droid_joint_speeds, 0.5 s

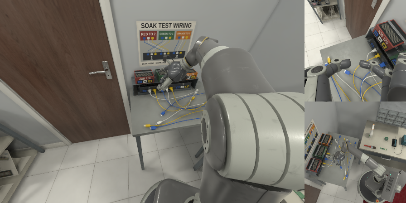R joints -74 13 -71 91 24 97 -35, 547 306 225, 5 64 -77, 100 1 8, 21, tips 0 -23 158, 30 123 158, 0 21 160, -30 125 157. Torso joints 500. Base. Head 17 41. Camera 37 206 559, 71 20 -67, 28 -96 1

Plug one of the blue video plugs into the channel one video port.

[0.71, 0.22, 0.49, -0.13, -0.31, 0.68, -1.12, 0.86, 0.000, 0.000, 0.000, 0.000, 0.000, 0.000, 0.000, 0.000, 0.000, 0.000, 0.000, 0.000, 0.000, 0.000, 0.000, 0.000, 0.00, 0.00]
